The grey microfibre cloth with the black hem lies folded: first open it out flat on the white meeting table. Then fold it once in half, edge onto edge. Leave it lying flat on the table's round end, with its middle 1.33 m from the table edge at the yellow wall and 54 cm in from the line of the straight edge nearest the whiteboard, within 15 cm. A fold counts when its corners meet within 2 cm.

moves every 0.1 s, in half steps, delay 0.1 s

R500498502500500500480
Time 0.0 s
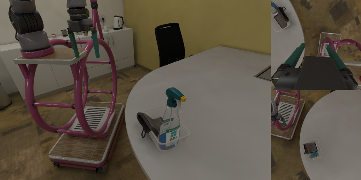C531 R451550406500600500401500517080e393424452

R505508493500496496500
R517524484501492490500
R528544471503486484500
R539558462504482478500
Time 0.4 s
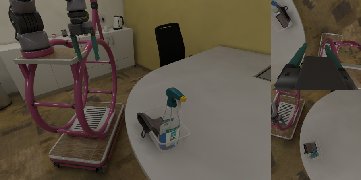C531 R454554403504600501401504513060e394425449

R542566456504480474500
R544568454503478472500
R544566456503478472500
R544566456503478472500
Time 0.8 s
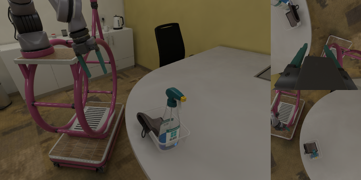C531 R463568394522597506402522498060e395434433

R546566456503478470500
R546566456503478470500
R544566456503478472500
R544564456503478472500
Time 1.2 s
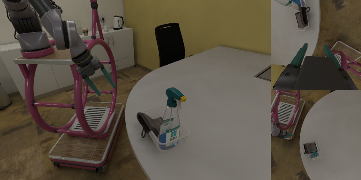C531 R472582384539591513410541484060e390450410

R550560457505480471500
R559554461504480474500
R569546464504480476500
R577538467502482478500
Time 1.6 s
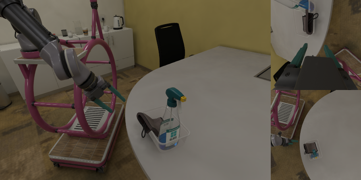C531 R483595375553582523423557473060e384474392

R570530470502488482500
R557520481501492486500
R531510489499494492500
R514502499500498496500
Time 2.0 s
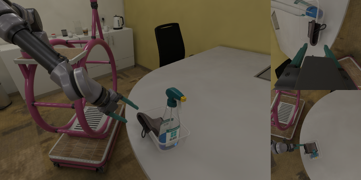C531 R496601369559575529433566467060e388495386

hold
hold
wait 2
R498496502
R498494504
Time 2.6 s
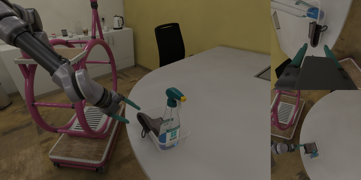C531 R497601369560574529433567467060e389497386

R500494504
hold
hold
hold
R512508505
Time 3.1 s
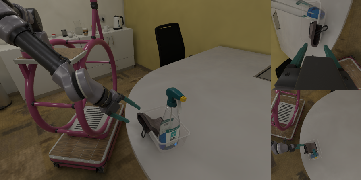C531 R497601369560574529433567467060e389496386

R527520510500498500500
R531528513
R527526512
R521524512
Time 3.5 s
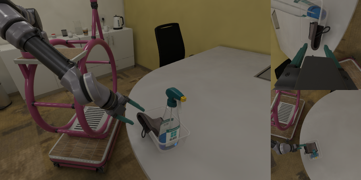C531 R502605371560574530434567467060e393501386

R519520510
R511510507
hold
hold
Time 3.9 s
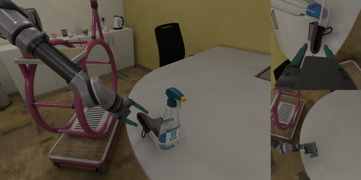C531 R506609372560574530434567467060e397505387

R500498502500500500460
R500498502500500500460
R500498502500500500460
R498496502
R498496502500500500460
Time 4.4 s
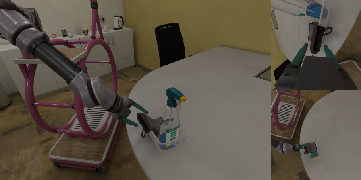C531 R506610372560574530434567467059e397505387

R498496502500500500490
R500498502500500500490
R500498502500500500490
hold
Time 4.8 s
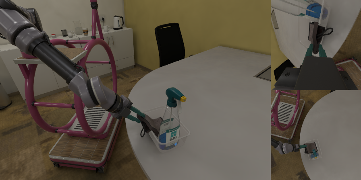C531 R506609372560574530434567467020e397505387

R498496502500500500495
R498496502500500500495
hold
hold
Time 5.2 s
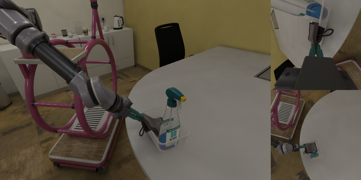C531 R506609372560574530433567467005e397505387

hold
hold
R500498502500500500490
hold
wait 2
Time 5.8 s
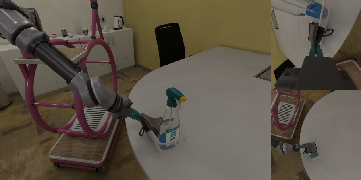C531 R506609372559574531433567467004e397505388

hold
R498480500
R494460499498500498500
R492440499
R492434501
R492430505
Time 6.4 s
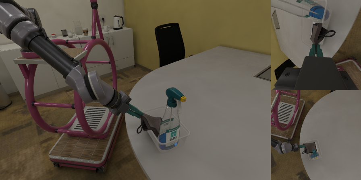C531 R505603372560574530434567466004e395499388

R493430509500500502500
R493426517497498506500
R494424525493496513500
R495424535490494519500
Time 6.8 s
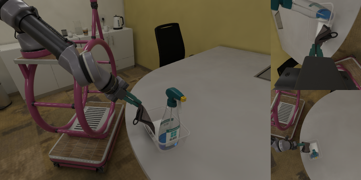C531 R503588373559576529433565466004e393486390

R495426537490494519500
R497440532491494517500
R498460522493496513500
R499478514
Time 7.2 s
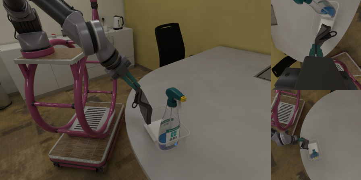C531 R503574380548584526427554459004e398469401

hold
hold
hold
hold
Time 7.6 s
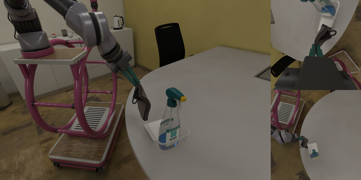C531 R502572381545586525426552458004e400466403

hold
R514498521
R532500543
R550502568498498500500
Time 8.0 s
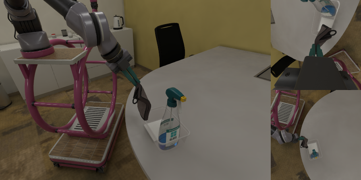C531 R503572382545585525426552458004e400467403

R559504579500498500500
R566504590500496500500
R566506590
R566506590500498500500
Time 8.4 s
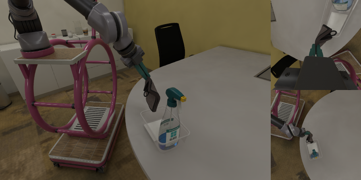C531 R516573398545585526426552457004e410467410

R568504590500498498500
R568504590500498498500
R568504590500498498500
R568506588
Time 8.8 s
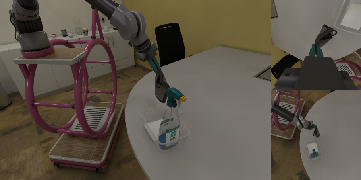C531 R530575416545585527427553456004e421469419

R568508588
R570506586500500498500
R570506588502500498500
R570506586
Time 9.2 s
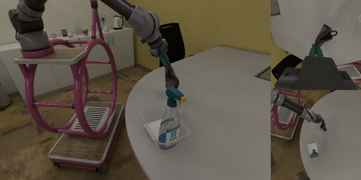C531 R545576435545585528428553456004e433474430

R568506588500500498500
R566508586500500496500
R557514577
R531524553502500496500
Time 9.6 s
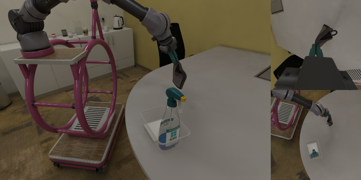C531 R558578450546584529428554456004e444482443

R501540530
R466558499502500496500
R444570483502498496500
R433574470504500496500
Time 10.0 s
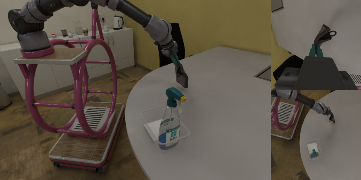C531 R563585460548583529429556457004e446487444

R431572472504500496500
R429570472502500496500
R429566472502498496500
R434558476
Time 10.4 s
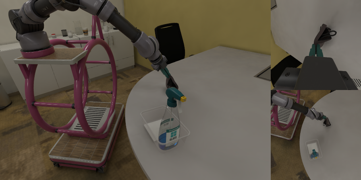C531 R548603453551580531432560458004e440491430

R434554480502500498500
R437548488
R437546490
R446538499
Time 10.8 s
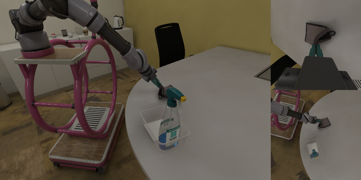C531 R534615449552579532432561459004e433496417

R450532502
R456526506
R463520507
R478512506
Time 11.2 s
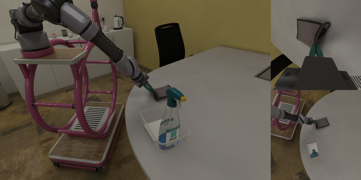C531 R525622449552579532432561459004e428500411

hold
R498498502
hold
hold
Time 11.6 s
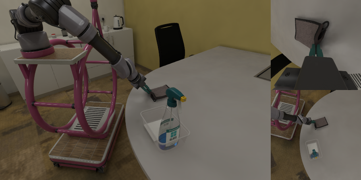C531 R521625449552579532432561459004e427501410

R500500502
R498504500
R496508500
R496510500500498498500
R498510500
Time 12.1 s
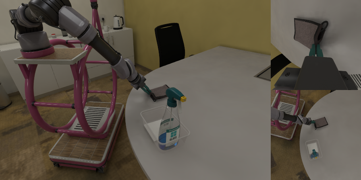C531 R521626449552579532432561459004e427502409

R498510498
R500498500
hold
R500498502
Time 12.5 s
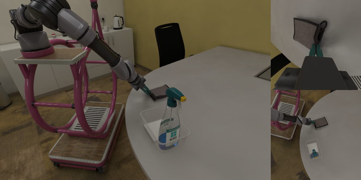C531 R521626449553579533433562458004e426503408

hold
hold
hold
R498490502500500500520
R498484502
